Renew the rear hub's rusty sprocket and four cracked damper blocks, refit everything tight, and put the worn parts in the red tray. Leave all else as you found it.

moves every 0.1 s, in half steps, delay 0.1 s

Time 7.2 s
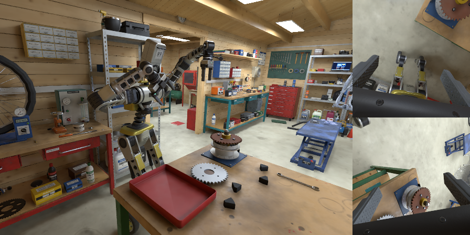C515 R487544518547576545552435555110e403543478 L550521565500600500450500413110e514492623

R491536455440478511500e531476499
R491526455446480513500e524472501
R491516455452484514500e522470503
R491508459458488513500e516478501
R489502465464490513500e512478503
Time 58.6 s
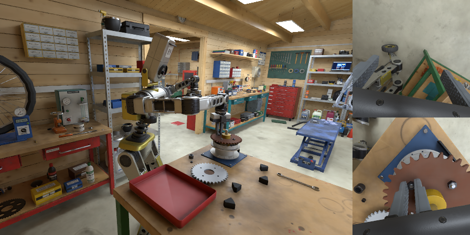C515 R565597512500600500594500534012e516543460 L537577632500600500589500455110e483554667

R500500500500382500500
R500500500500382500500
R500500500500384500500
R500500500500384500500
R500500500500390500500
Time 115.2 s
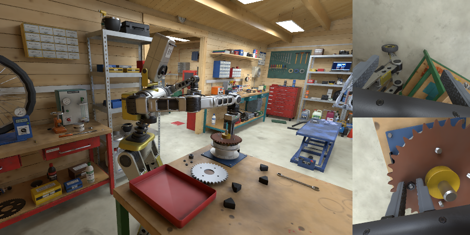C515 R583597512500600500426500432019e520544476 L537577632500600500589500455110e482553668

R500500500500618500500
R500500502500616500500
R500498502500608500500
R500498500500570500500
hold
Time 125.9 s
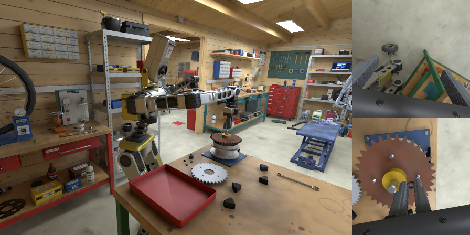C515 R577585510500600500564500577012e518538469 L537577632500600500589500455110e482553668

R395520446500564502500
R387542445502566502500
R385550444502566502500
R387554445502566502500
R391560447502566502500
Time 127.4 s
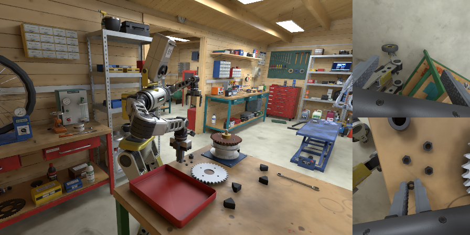C515 R507625475500600500578500438012e468556416 L537577632500600500589500455110e482553668

R500502500
hold
R500500500500500500510
R500500500500500500509 L511502476500478500500
R500500500500500500505 L528506437500442500500
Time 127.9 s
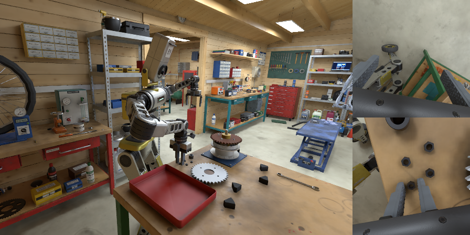C515 R507627475500600500578500438022e469556416 L537577632500600500590500457110e482553668

R500484500500506500500 L539510408500420500500
R502458500500516500500 L543510399500410500500
R508438500500534500526e504470501 L543510397500406500500
R524432501500564500500e512466501 L546510395498404500500
R542430505500588500526 L546510391498400498500
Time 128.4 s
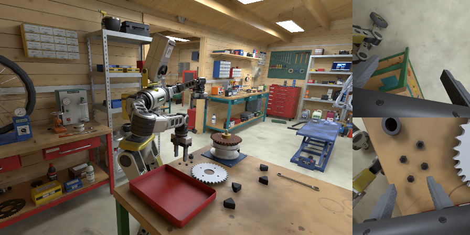C515 R508617475501600500565500424054e468553415 L547579607499600501595500531110e504547663

R560432505500602502500 L547510388500396498500
R574436506500608502526 L550512382500394500500
R582438508500608500500 L553512381498392500500
R584440508500608498503e553466530 L550510382498392498500e582480407
R584444508500610498500 L549510382500392498500e574480397
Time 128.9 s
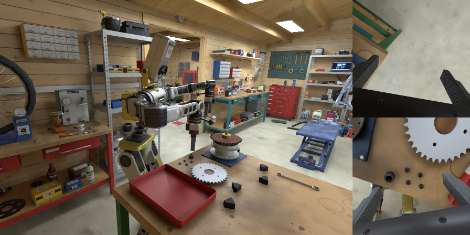C515 R526599477500600500475500403110e480546420 L560583576499600500528500596110e531542643

R588454509500610500500 L550510382500392498500e565486391
R596468509500608500500 L552512383498392498500e553488389
R600480510500608500500 L552512383498392498500e541486386
R600484510500608498500 L552510383498392500500e532490382
R597486507500604498500 L549510388498398498500e524500380
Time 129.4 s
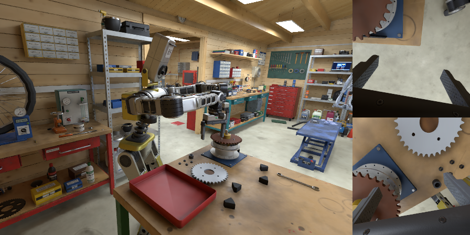C515 R551589479499600500404499471110e495539431 L573586544499600500434499575110e547538614

R581494505498586498500 L540514411500416498500e512502400
R560502505498562500500 L528514437500442498500
R532504503500532500500 L517506469498470498500
R510502500500510498500
L502500502498498500500
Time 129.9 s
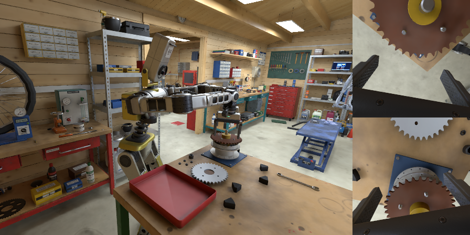C515 R567588481499600500404499528110e506538443 L581588526500600501404500530110e550538591

R498500500
R500508500 L500506500
R500532502 L499530496
R499556504 L499554494
R501560506 L498560491
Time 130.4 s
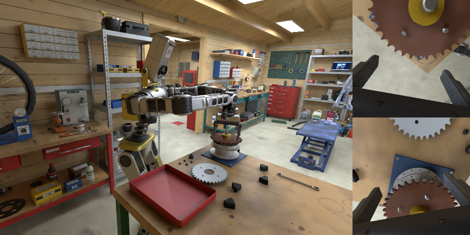C515 R567593481500600500404500529110e506539443 L581593526500600500404500529110e550539591

R504548509 L498548489
R505524515 L495526487
R504508519 L496508483
R504500517 L495500485
R504500511 L495498487
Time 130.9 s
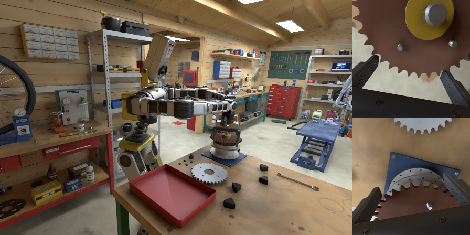C515 R568601484500600500404500528110e508544444 L580601522500600500404500529110e551544589

R504500511 L496498489
R503500513500500500500 L495500485
R503500515
R503496515 L495496485
R503488515 L495488485
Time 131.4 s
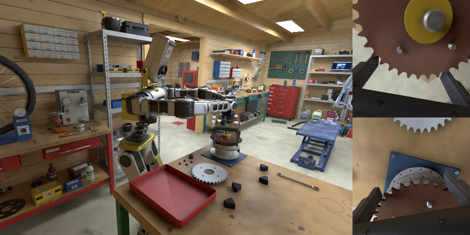C515 R568601485500600498404500529110e509544446 L580601522500600501404500529110e550544587

R503476515 L495476485
R503466515 L493466484
R503458515 L493458484
R503448515 L493448484
R503438515 L493436484
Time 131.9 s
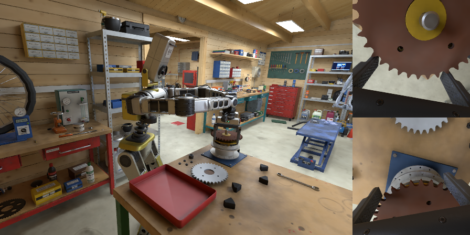C515 R569595485499600498404500529110e509542446 L580595522500600502404499529110e550542587

R502432517 L493430484
R502436517 L493438486
R502458517 L493460486
hold
L493492484
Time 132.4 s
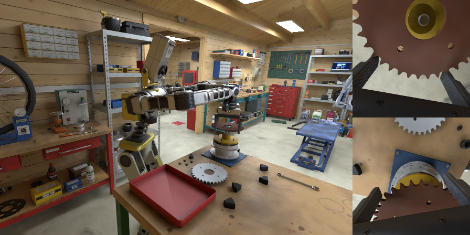C515 R569583485499600498404500529110e508535448 L580583522500600502404500529110e549536586

hold
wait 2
B500500498
B500500497
B500500495
B500500494
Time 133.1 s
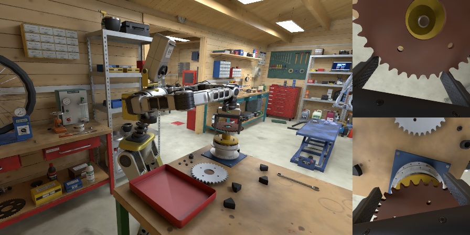C515 R568583484499600498404500530110e508535447 L580583521500600502404500529110e549536585

B500500493
B500500492
B500500491
B500500490
B500500489
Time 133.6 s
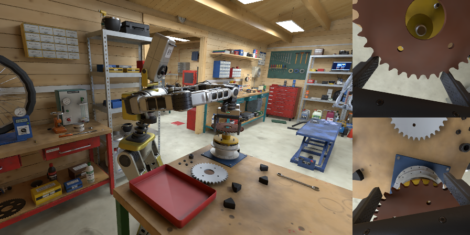C515 R567583481499600498405500532110e505535446 L579583517500600502405500532110e550536582

B500500488
B500500487
B500500486
B500500485
B500500484
